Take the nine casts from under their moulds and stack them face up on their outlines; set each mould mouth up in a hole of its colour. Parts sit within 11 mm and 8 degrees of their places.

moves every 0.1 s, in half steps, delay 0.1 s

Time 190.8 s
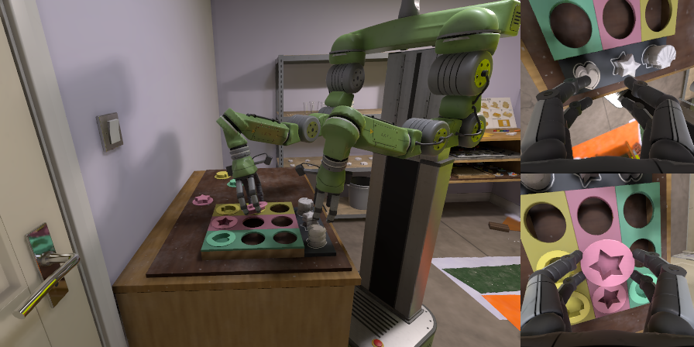C519 R492591430516598487493488401070t518458647i518544647m482544647r482457647e539544488 L543588413496598520520481596047t519531647i518469647m482469647r482531646e614543433

R493506505523488531500 L529504510464508492500
R496520504515492522500 L519518509476506494500
R497522503 L512520505487504496500
R500514503502500504500 L503514503
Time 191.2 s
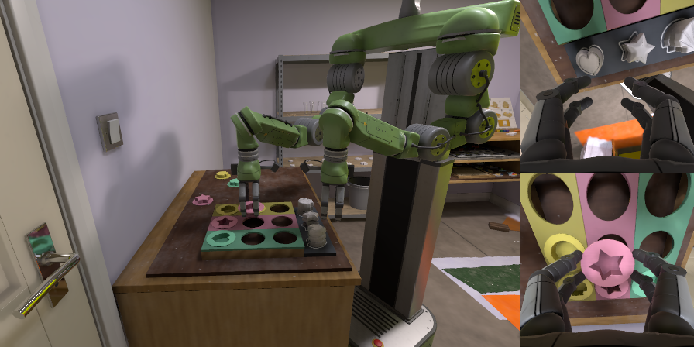C519 R490594431500600500500500400070t518458647i518544647m482544647r482457647e543547485 L548590414500600500524500597047t519531647i518469647m482469647r482531646e618548438

R501506501 Le493532496
L501502501
hold
L503500503
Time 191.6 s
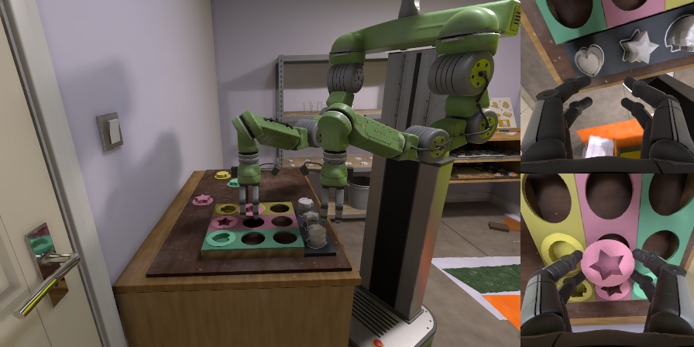C519 R490595431500600500500500400070t518458647i518544647m482544647r482457647e543548485 L548591414500600500524500597047t519531647i518469647m482469647r482531646e618549438

hold
hold
R505508497500498500500
R511518491500496500500
R512522492
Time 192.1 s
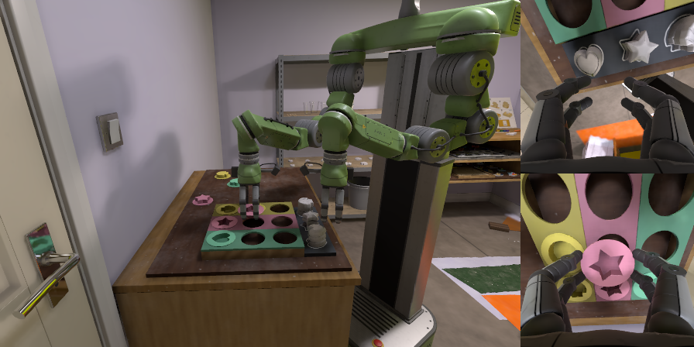C519 R491597430500600500501500400070t518458647i518544647m482544647r482457647e544549485 L548591414500600500524500597047t519531647i518469647m482469647r482531646e618549438

R511520494500498500500
R507516498
R503512500500498500500
R500510503
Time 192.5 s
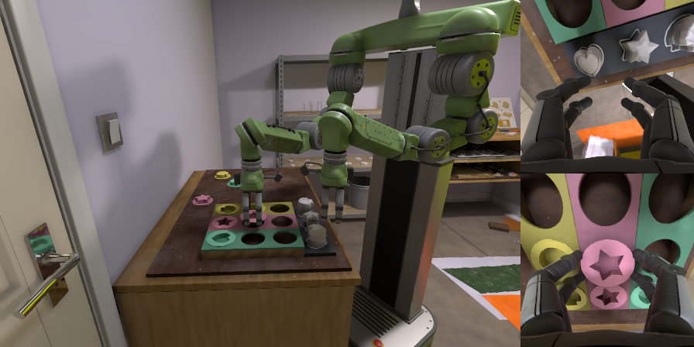C519 R492601429500600500502500400070t518458647i518544647m482544647r482457647e544550485 L548591414500600500524499597047t519531647i518469647m482469647r482531646e618549438

hold
R501502501
hold
hold
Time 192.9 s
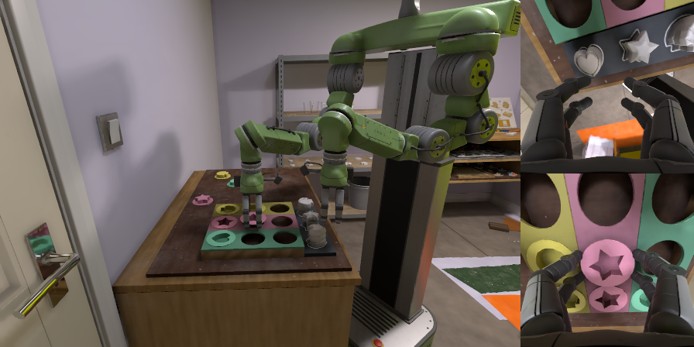C519 R492602429500600500503500400070t518458647i518544647m482544647r482457647e544551485 L548591414500600500524499597047t519531647i518469647m482469647r482531646e618549438

hold
Rt500501500i500498500m500498500r500502500
Rt500501500i500500501m500500501r500500501
Rt500499500i500501500m500501500r500499500
Rt500498500i500502500m500502500r500498500
Rt500497500i500502500m500502500r500497500
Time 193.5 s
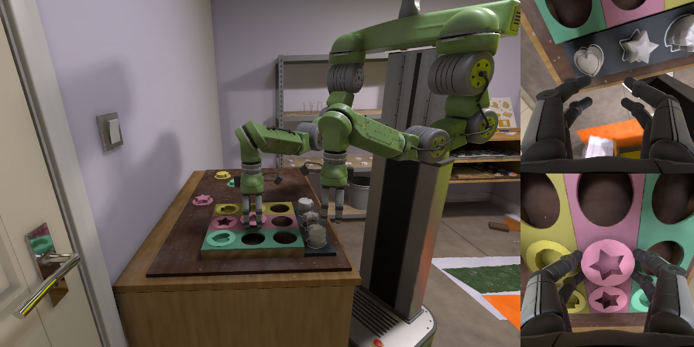C519 R492602429500600500503500400072t518457647i518545647m482545647r482456647e544551485 L548591414500600500524499597047t519531647i518469647m482469647r482531646e618549438

Rt500497500i500503500m500503500r500497500
Rt500495500i500504500m500504500r500495500
R499494504i500503499m500503499
R491470513
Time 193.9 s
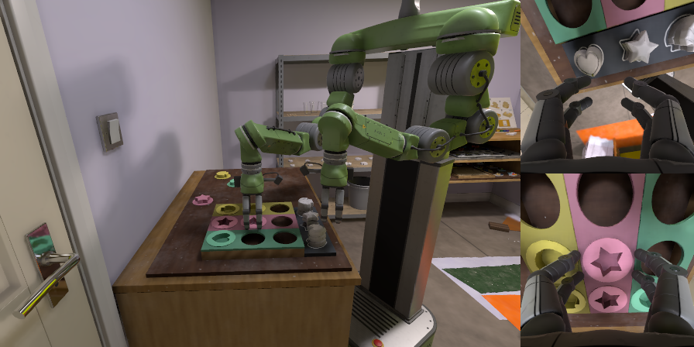C519 R492602429500600500503500400080t518452647i518548647m482548647r482452647e544551485 L548591414500600500524499597047t519531647i518469647m482469647r482531646e618549438

R478450528500502500500t500499499
R455456551500504500500
R436476572
R425490581500504500500
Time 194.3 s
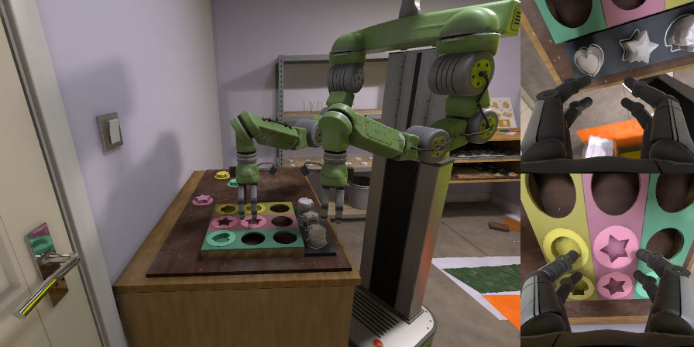C519 R485595436500600500501500400083t518451646i518549647m482550646r482451647e540547489 L548591414500600501524499597047t519531647i518469647m482469647r482531646e618549438

R424496582500504500500
R427500582500504500500
R427498582501504501500
R427498582501506501500
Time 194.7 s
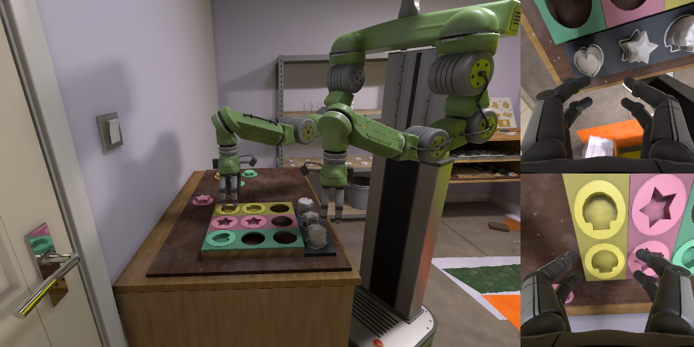C519 R469594453501600500498500400083t518451646i518549647m482550646r482451647e532546495 L548591414500600500524499597047t519531647i518469647m482469647r482531646e618549438

R427496582
R427498582500504500500
R427498582501504501500
R427500579500504503500
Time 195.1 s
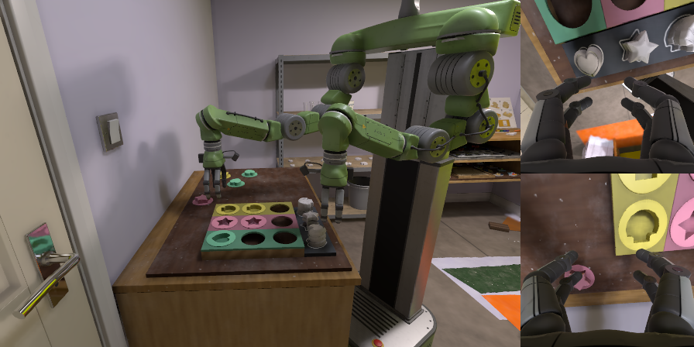C519 R453594471501600500495500400083t518451646i518549647m482550646r482451647e522541502 L548591414500600500524500597047t519531647i518469647m482469647r482531646e618549438

R429504576500504503500
R443516564500504503500
R460528548
R482526524
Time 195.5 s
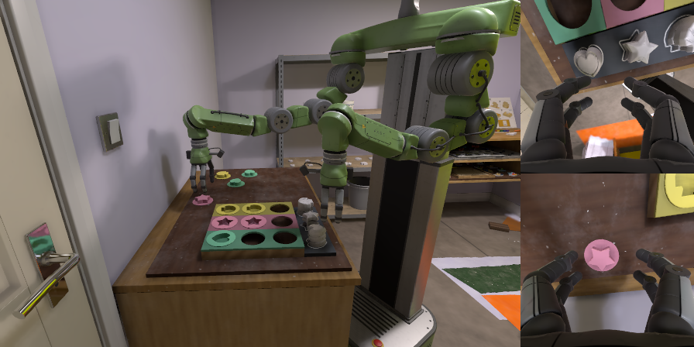C519 R439597485501600500493500400083t518451646i518549647m482550646r482451647e513537507 L548591414500600500524500597047t519531647i518469647m482469647r482531646e618549438

R495514506
hold
R504498498500502500500
hold
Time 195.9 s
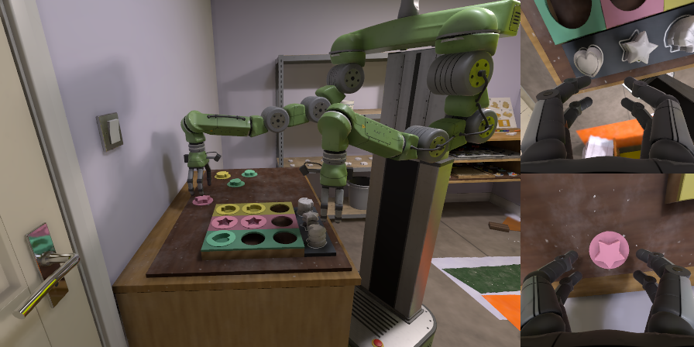C519 R437600487500600500492500400083t518451646i518549647m482550646r482451647e512537507 L548591414500600500524500597047t519531647i518469647m482469647r482531646e618549438

Re501512499 Le490530496
hold
hold
hold
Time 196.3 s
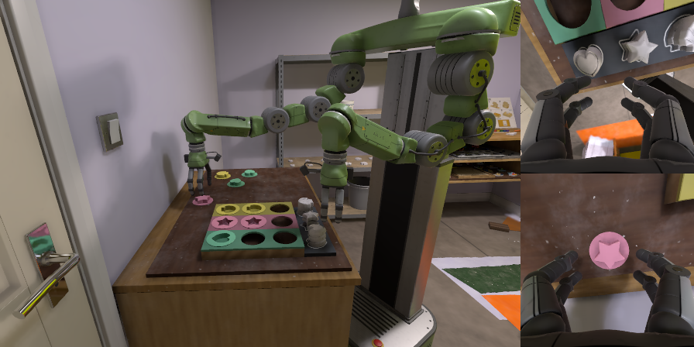C519 R437600487500600500492500400083t518451646i518549647m482550646r482451647e512538507 L548591414500600500524500597047t519531647i518469647m482469647r482531646e617552437

hold
hold
R506496500
R507496498
hold
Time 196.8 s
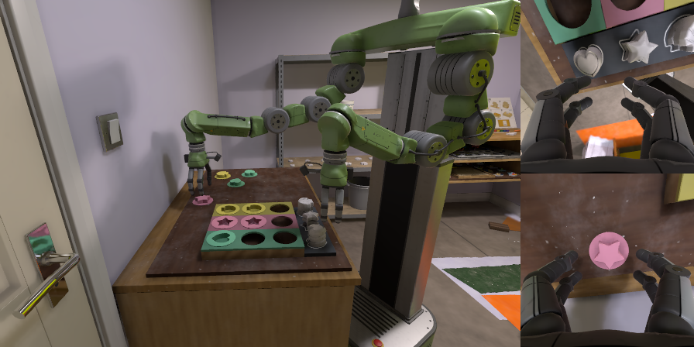C519 R438600487501600500492500400083t518451646i518549647m482550646r482451647e512538507 L548591414500600500524500597047t519531647i518469647m482469647r482531646e617552437

hold
hold
R500516497500498503500t500506500i500494500m500494500r500505500
R496534496t500512500i500489500m500488500r500510500
R496542496500498500500t500511500i500488500m500488500r500511500
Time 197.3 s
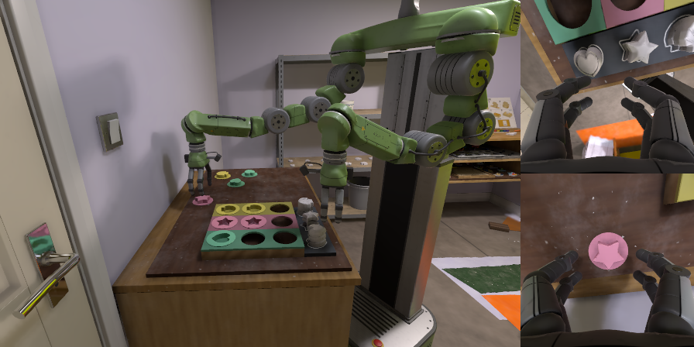C519 R437602487500600500493500400077t518454646i518547646m482547646r482453647e512539507 L548591414500600500524500597047t519531647i518469647m482469647r482531646e617552437

R497534497500498500500t500508500i500489500m500489500r500512500
R501526499i500495500m500495500r500505500
R506516500t500504500i500496500m500496500r500505500
Ri500495500m500495500r500505499
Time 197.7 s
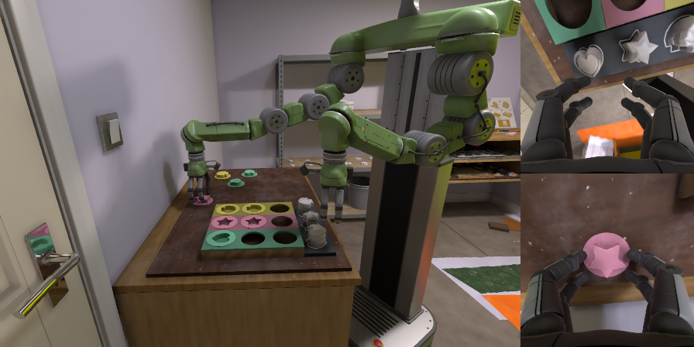C519 R436609486500600500493500400055t518464646i518535647m482535646r482464647e511538507 L548591414500600500524500597047t519531647i518469647m482469647r482531646e617552437

Ri500498500m500498500r500502500
R503496500t500503499i500496499m500496499r500504499
Rt500501500i500501500m500501500r500499500
R503498500t500502500i500498500m500498500r500502500 Lt500502500i500497500m500497500r500503500
Rt500507501i500493501m500493501r500507501 Lt500508500i500492500m500492500r500509500
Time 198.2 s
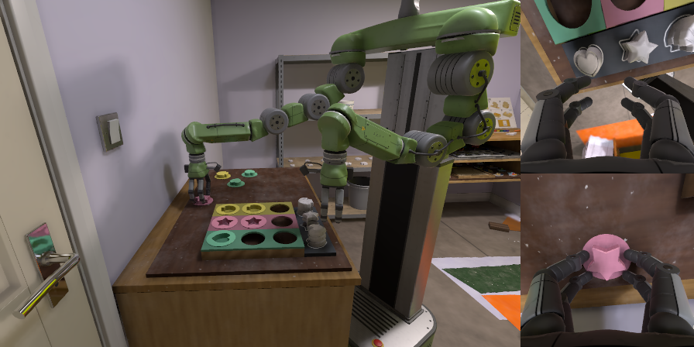C519 R437610486500600500493500400048t518468646i518532646m482532646r482468646e511539507 L548591414500600500524500597047t519532647i518469647m482469647r482531646e617552437

Rt500511500i500488500m500488500r500512500 Lt500513500i500487500m500487500r500514500
Rt500511500i500488500m500488500r500512500 Lt500515500i500484500m500484500r500516500
Rt500509500i500491500m500488500r500513500
Rt500502499i500495498m500498499r500502499
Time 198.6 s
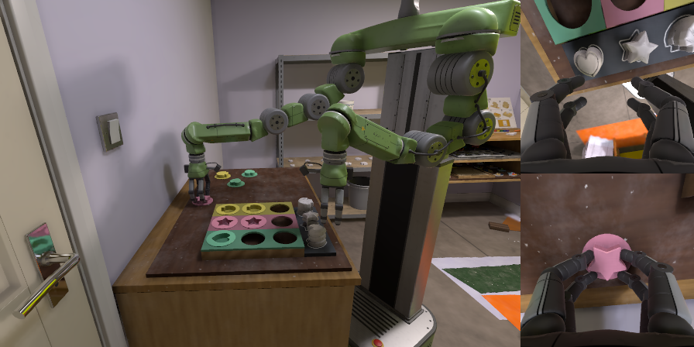C519 R436610486500600500493500400033t518476647i518525648m482520647r482479647e511538507 L548591414500600500524500597076t519546647i518454647m482454647r482546647e617552437

Rt500505497i500489496m500496497r500504497
Rt500509496i500484494m500493496r500507496
R503492500i500486495 L501496499
R503462500t500512497i500485495m500494498r500506498 L499482499504498501500
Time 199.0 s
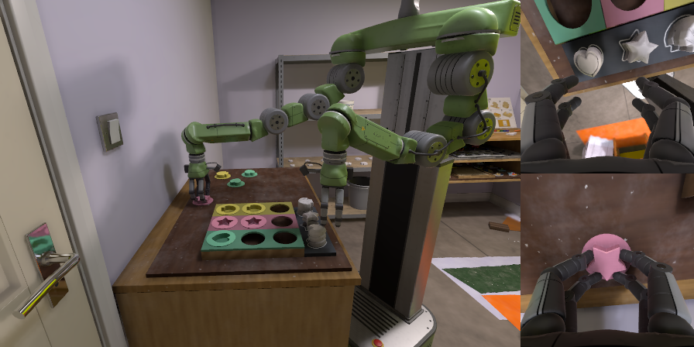C519 R437610486500600500493500400032t518475646i518524647m482514644r482485644e511538507 L548591414500600500524499597083t519549647i518450647m482451647r482549647e617552437

R510432495497500500500i500485496m500496499r500504499e504498501 L494470497513498504500
R530424478484502494500t500511497 L486480495524498506500
R550436459472504486500 L476496494536498508500
R566460444462506479500 L468506490543496512500
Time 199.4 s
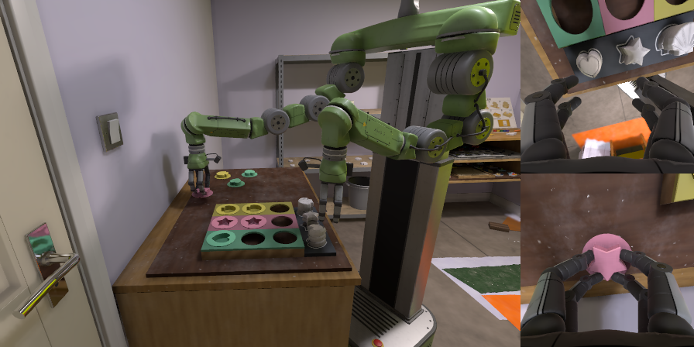C519 R440598483502600493492493401032t518476647i518524647m482513644r482486644e514539508 L545588414498599513523488597083t519549647i518450647m482450647r482549647e614547434

R576480433458506475500 L464504489548494516500
R581490430456506471500 L465502491548494519500
R580486429454506470500 L467498492546494520500e479510457
R578482430454506467500 L467494492545494522500
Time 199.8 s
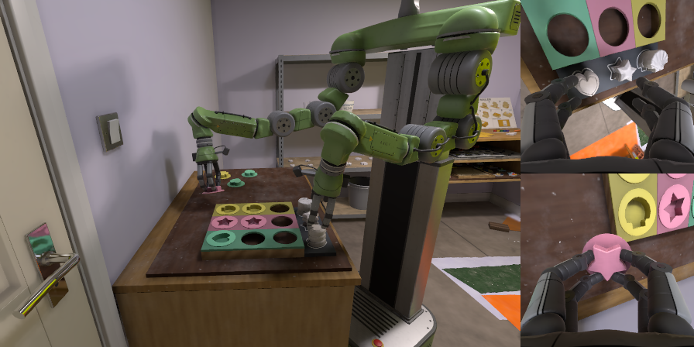C519 R455593468517592464485467407032t518476647i518524647m482513644r482486644e520543510 L537588413487589545523459588083t519549647i518450647m482450647r482549647e609546425

R578480430456504466500 L466490493545494524500
R578478430457502467500 L466486493544492526500
R578478430457502467500 L466484493543492527500
R578476430458502466500 L467482492540492528500
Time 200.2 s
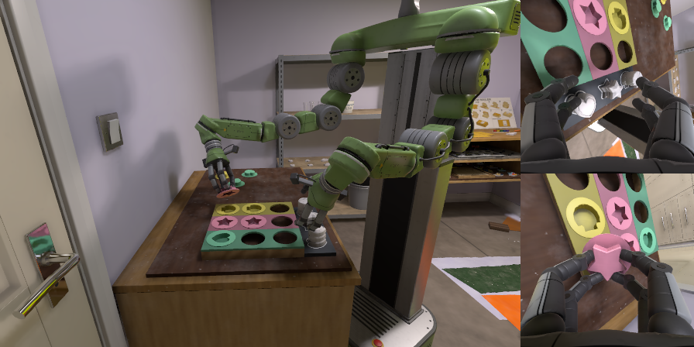C519 R471588453533571438472445421032t518476647i518524647m482513644r482486644e526546511 L529585412472566569528436572083t519549647i518450647m482450647r482549647e606548417

R578474430460502464500 L467482495541490529500
R578474430461500463500e525526490 L467480495540490530500
R578476428461500460500 L469478496539490532500
R578476428461498460500 L469478496537488530500
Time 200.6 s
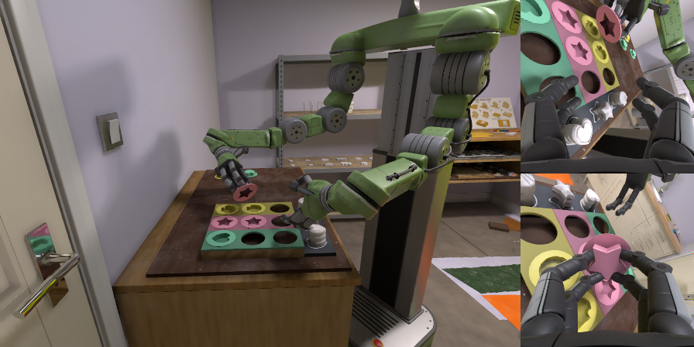C519 R487583438547542422457434438032t518476647i518524647m482513644r482486644e532552510 L521581411456536582539425553083t519549647i518450647m482450647r482549647e604551412

R575476431462498461500 L470478497533488529500
R570482439467496465500 L473482497528490525500
R559484449473496470500 L479484500523492523500
R536488468482498481500 L487490502514494515500
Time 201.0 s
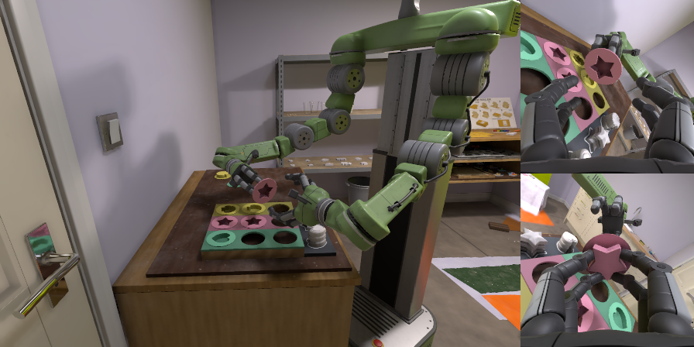C519 R501577424555509417441434454032t518476647i518524647m482513644r482486644e537556506 L514576410446507584550423539083t519549647i518450647m482450647r482549647e602554410

R518494486491500492500 L496496502507496507500
R507496498497500497500 L499496501503498503500
R504498501499500499500
hold
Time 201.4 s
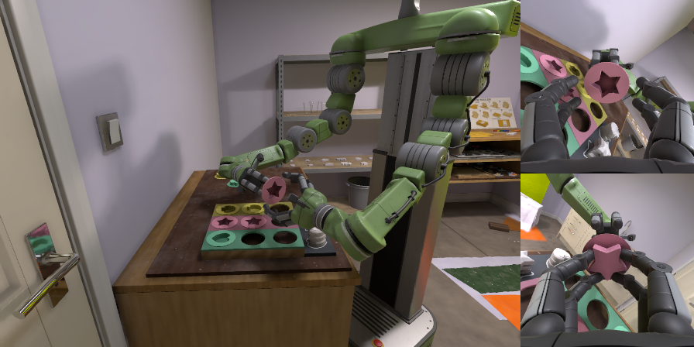C519 R505576420556500417437436457032t518476647i518524647m482513644r482486644e538557505 L512575410444500583553424536083t519549647i518450647m482450647r482549647e602554410

hold
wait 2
R500500503
L503498503
hold
